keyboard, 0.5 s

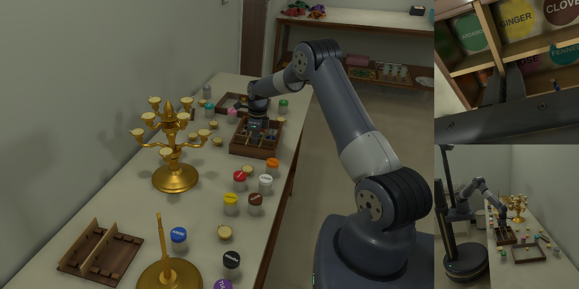R 145 699 1027, 0 100 0, 29 0 96, 4. Base. Camera 729, 0 57 82, 100 0 0

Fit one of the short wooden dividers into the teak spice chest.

> f4 z11
